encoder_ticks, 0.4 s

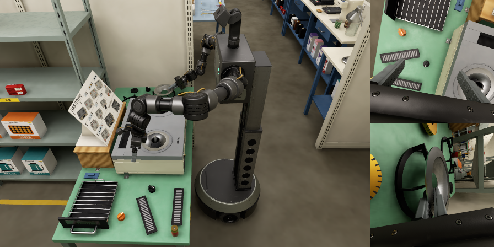R joints 25 69 -95 96 43 -6 156, 461 -443 899, 87 26 -41, 40 12 91, 8. L joints 120 56 -127 87 -67 10 120, 577 505 1166, 25 0 -97, 0 -100 0, 110. Torso joints 887. Base. Camera 302 1419 2120, 2 -76 -65, -100 0 -4
2337,2831,964,3140,2540,1979,3819,8,3414,2690,605,3042,1287,2160,3414,110,887,0,0,2048

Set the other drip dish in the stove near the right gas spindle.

2386,2863,966,3306,2559,1813,3717,0,3415,2689,605,3040,1286,2161,3413,110,886,0,0,2048
